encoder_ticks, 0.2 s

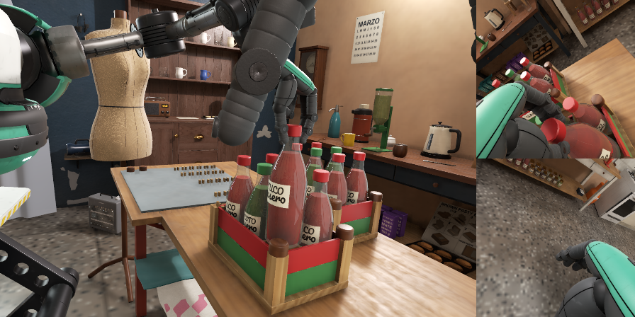R joints 68 118 -39 130 -87 73 -138, 355 -424 359, -1 1 -100, 94 -35 -1, 96, tips 15 -12 123, 21 106 124, 4 106 125, -13 107 122, -28 104 102. L joints 113 12 -94 91 68 -94 96, 520 -47 302, 3 1 -100, -95 -31 -3, 20, tips 14 -29 124, 24 -64 126, 5 -64 126, -10 -43 56, -22 -42 51. Torso joints 263. Base. Camera 262 -520 368, 31 93 -21, 95 -31 6
2827,3391,1603,3526,1059,2879,480,96,15,-12,123,21,106,124,4,106,125,-13,107,122,-28,104,102,3338,2180,982,3087,2827,978,3142,20,14,-29,124,24,-64,126,5,-64,126,-10,-43,56,-22,-42,51,263,0,0,2048

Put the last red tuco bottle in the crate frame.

2828,3393,1602,3527,1060,2878,480,96,15,-12,123,21,106,124,4,106,125,-13,107,122,-28,104,102,3329,2181,977,3091,2818,983,3149,5,16,-53,116,22,-52,121,5,-51,120,-10,-43,56,-21,-42,51,264,0,0,2048
